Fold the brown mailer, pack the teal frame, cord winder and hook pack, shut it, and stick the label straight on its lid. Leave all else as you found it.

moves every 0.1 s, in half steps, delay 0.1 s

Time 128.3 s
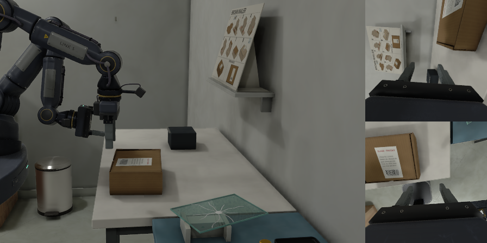C514 R451584525500600500508500400069e379494520 L440589604599514506486599499059e383506624

hold
hold
hold
R498498501
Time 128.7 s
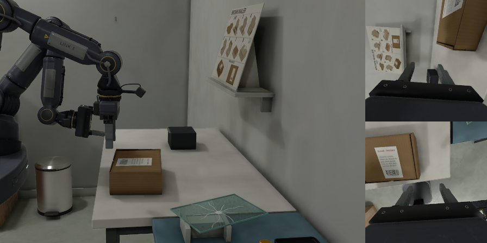C514 R451584525500600500508500400069e379494520 L440589604599514506486599499059e383506624

hold
hold
hold
hold
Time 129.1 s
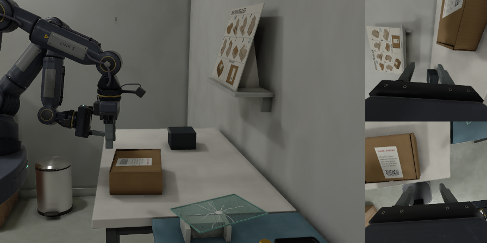C514 R451584525500600500508500400069e379494520 L440589604599514506486599499059e383506624

done
